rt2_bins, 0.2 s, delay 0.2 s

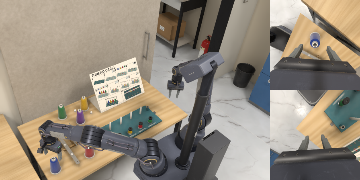R 394 -333 181, -1 0 -100, 64 77 0, 43. L 442 570 144, 0 0 -100, 88 48 0, 85. Base. Camera -525 847 1436, 58 -51 -64, -62 -78 7

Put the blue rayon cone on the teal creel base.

0 128 128 128 128 128 128 156 128 128 128 128 128 128 58 128 128 128
